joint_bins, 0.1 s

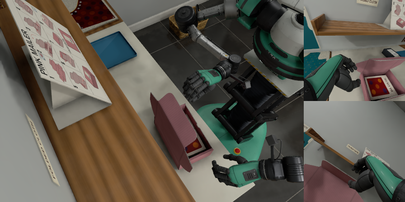R joints 69 38 -82 132 -23 -88 85, 498 -24 1096, 82 6 -57, 57 1 82, 32, tips 15 24 125, 21 70 125, 4 70 125, -12 70 121, -28 72 109. L joints 35 39 -4 103 69 -78 34, 548 212 1055, -2 -67 -74, -100 1 2, 31, tips 15 -24 124, 21 -70 125, 4 -70 125, -13 -70 121, -27 -72 109. Torso joints 278. Base. Camera 893 297 1884, -28 -43 -86, -84 54 1

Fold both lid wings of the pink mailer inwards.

133 133 144 129 167 124 118 84 128 128 128 128 128 128 128 128 128 128 128 128 128 128 128 128 128 128 128 128 128 128 81 128 128 128 128 128 128 128 128 128 128 128 128 128 128 128 128 128 128 128
